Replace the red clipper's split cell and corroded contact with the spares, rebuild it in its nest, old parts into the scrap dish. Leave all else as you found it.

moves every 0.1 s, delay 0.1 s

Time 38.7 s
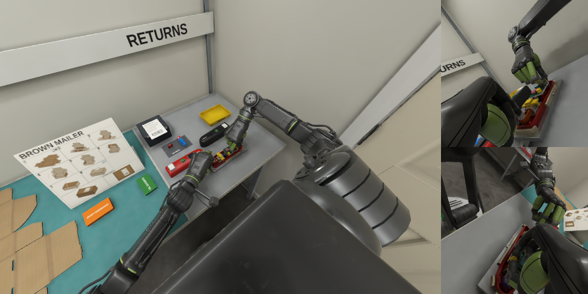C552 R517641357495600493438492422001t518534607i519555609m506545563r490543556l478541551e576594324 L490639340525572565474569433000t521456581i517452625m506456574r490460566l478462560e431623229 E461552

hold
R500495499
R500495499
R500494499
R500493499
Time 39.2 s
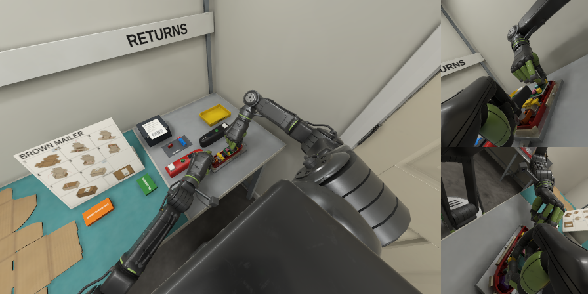C552 R517640357495600494438492422001t518534607i519554609m506545563r490543556l478541551e576594324 L490639340525572565474569433000t521456581i517452624m506456574r490460566l478462560e431623229 E461552

R500491499t501516490i504482487
R500490500 Li501505498
R500494499t501515491i504483488l500500499
R500497499t500510495i503487492 Li501505498
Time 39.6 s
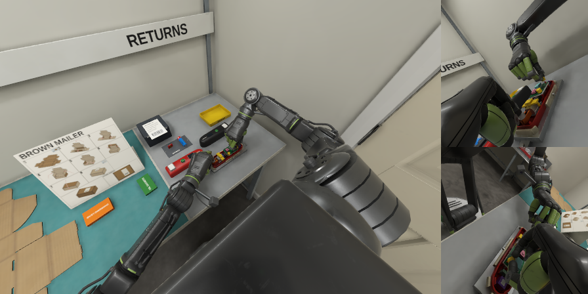C552 R517637358495600494438492422001t518534607i519554609m506545563r490543556l478541551e577593325 L490639340525572565474569433000t521456581i517452625m506456574r490460566l478462560e431623229 E461552

R500497499t499508495i502489493
R500497499
hold
hold
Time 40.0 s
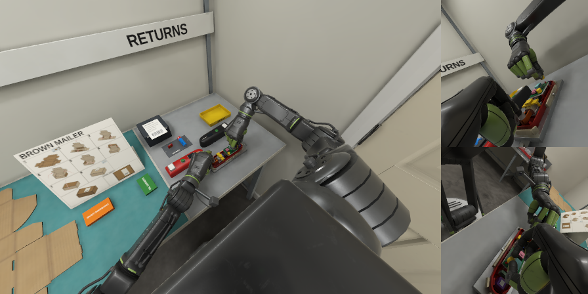C552 R517636358495600494438492422001t518533607i520554610m506545563r490543556l478541550e577593325 L490639340525572565474569433000t521456581i517453624m506456574r490460566l478462560e431623229 E461552

hold
R511500492500502499500 L500504499
R522500484501504499500 L500500499
R529500479501506499500 L500496498
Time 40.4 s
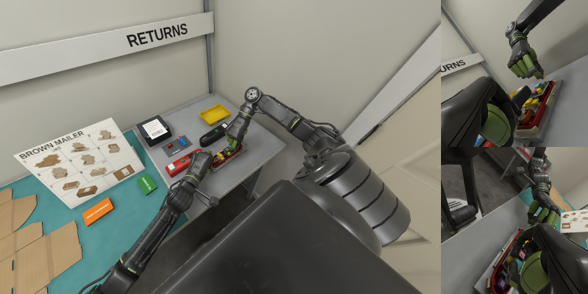C552 R518636356496600494437492423001t517533607i521554610m506545563r490543556l478541550e579592324 L490639340525572565474569433000t521456581i517453624m506456574r490460566l478462560e431623229 E461552

R530500478501507499500e541472480 L500493497
R527505479501506499500e534471483 L500491498i500501500
R520513483501504499500 L499491499i499496501
R513520489t501508496 L499494499
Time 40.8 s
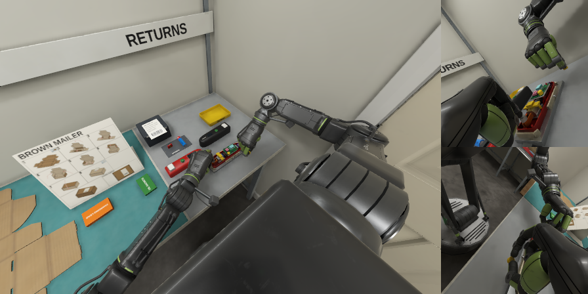C552 R530637348496600496430495429001t517533607i521554610m506545563r490543556l478541550e595582315 L489636340524573564474568432000t521457581i518457623m506456574r490460566l478462560e429622229 E461552

R506521495500501500500
R501519498 Li499496501
R499516499
R500511499 Li500498501
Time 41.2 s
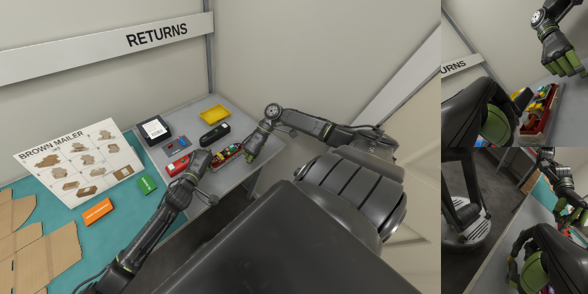C552 R534646345496600496429495430001t518533608i521554610m506545563r490543556l478541550e597584312 L489635340524573564474568432000t521457581i518455623m506456574r490460566l478462560e428622230 E461552

R500505498
Rt501509495i500489492
Rt501511494i501487491 Li499498501
Rt501513493i501486490
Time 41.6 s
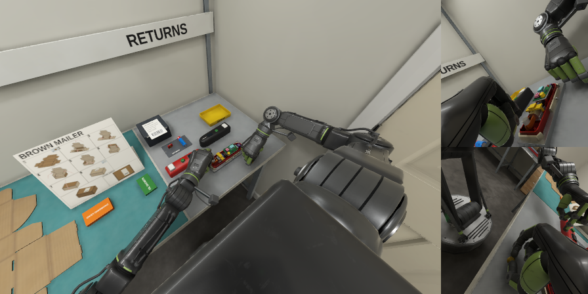C552 R534649346496600497429495430001t518533607i521554609m506545563r490543556l478541550e596585312 L489635340524573564474568432000t521456580i518453624m506456574r490460566l478462560e428622230 E461552

R500499499i502485490
hold
hold
hold
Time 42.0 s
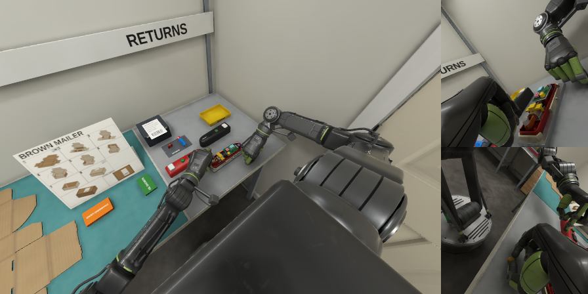C552 R534649346497600496429495430001t518533607i519554610m506545563r490543556l478541550e596585312 L489635340524573564474568432000t521456580i517453624m506456574r490460566l478462560e428622230 E461552

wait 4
Rt501510495i502489493
Rt500504499i500496498
R500500499t500499500i500501500
Rt500496500i500503500
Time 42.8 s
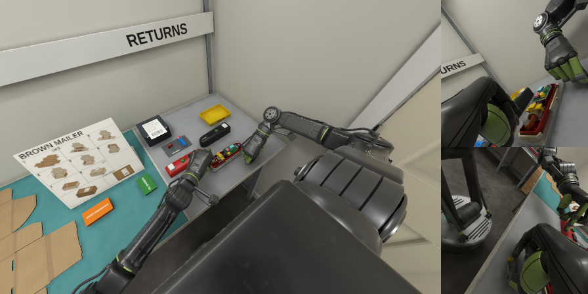C552 R534649345497600496429495430001t518533607i519554610m506545563r490543556l478541550e596585312 L489635340524573564474568432000t521456580i517453624m506456574r490460566l478462560e428622230 E461552

Rt500494501i500506500
R500500499t500490500i499514499m500499505r500498504l501498502
Rt500496499i499510499m500498507r500499503l501498505
Rt500501499i499506499m500498507r500498507l501499504
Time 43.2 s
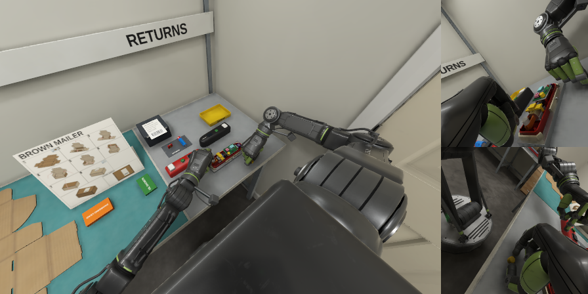C552 R534650345497600496429495430011t518527608i518560609m506545564r490543556l478541551e596586312 L489635340524573564474568432000t521456580i517453624m506456574r490460566l478462560e428622230 E461552

Rm500500506r500500504l501499506
Ri500499499m500500505r500499503
Rr500500502l500500504
Rr500500502l500500502
